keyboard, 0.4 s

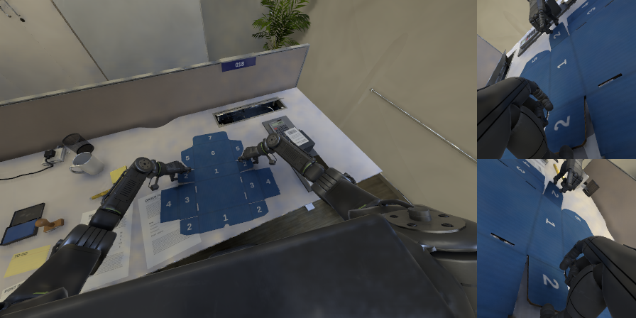R 46 691 434, -12 99 1, -99 -12 8, 31, tips 12 9 92, 13 68 91, 5 37 62, -8 34 56, -17 33 50. L -269 692 358, 9 99 7, -85 12 -51, 31, tips 12 -8 92, 13 -68 91, 5 -36 62, -8 -34 55, -18 -33 50. Base. Camera 1458, 0 83 55, 100 0 0

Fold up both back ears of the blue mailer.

R> a31 r33 s8 j5 x6 thumb 1 2 -2 L> d31 r33 w7 i3 l4 x6 thumb 1 -2 -1
